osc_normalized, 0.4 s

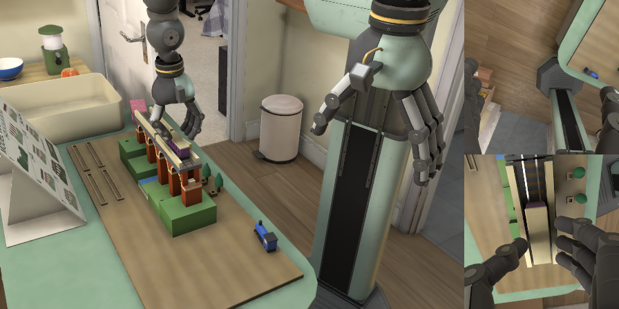R 433 -242 222, -7 3 -100, -93 37 7, 30, tips 0 -24 145, 23 23 147, 0 23 147, -23 23 146. L 563 253 444, 0 0 -100, 0 -100 0, 126, tips 0 76 145, 23 -74 147, 0 -74 147, -23 -74 147. Base. Camera 1055 432 729, -66 -54 -53, -65 76 2

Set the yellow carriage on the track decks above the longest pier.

[-0.240, -0.248, 0.088, -0.004, -0.016, 0.083, 0.53, 0.000, 0.000, 0.000, 0.000, 0.000, 0.000, 0.000, 0.000, 0.000, 0.000, 0.000, 0.000, 0.000, 0.003, 0.000, 0.000, 0.000, 0.000, -1.00, 0.000, 0.000, 0.000, 0.000, 0.000, 0.000, 0.000, 0.000, 0.000, 0.000, 0.000, 0.000, 0.000, 0.000, 0.000]
